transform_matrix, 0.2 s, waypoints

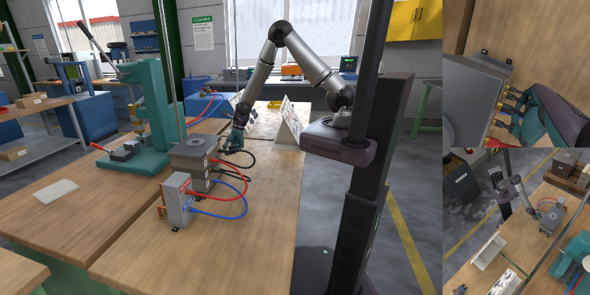R 461 279 165, -7 87 -49, 13 -48 -87, 0, tips 18 35 107, 19 54 108, 7 45 62, -10 44 55, -23 42 50. Base. Camera -277 968 664, 67 -61 -42, -69 -72 -6
matrix: 0.989 0.134 -0.068 0.461 0.124 -0.476 0.871 0.279 0.085 -0.869 -0.487 0.165; gripper: 0.000; thumb: 0.018 0.035 0.107; index: 0.019 0.054 0.108; middle: 0.007 0.045 0.062; ring: -0.010 0.044 0.055; little: -0.023 0.042 0.050
base: 0.000 0.000 0.000

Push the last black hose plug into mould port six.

matrix: 0.989 0.139 -0.055 0.459 0.115 -0.473 0.874 0.278 0.096 -0.870 -0.483 0.164; thumb: 0.018 0.043 0.102; index: 0.020 0.050 0.103; middle: 0.007 0.044 0.067; ring: -0.010 0.044 0.058; little: -0.022 0.040 0.053
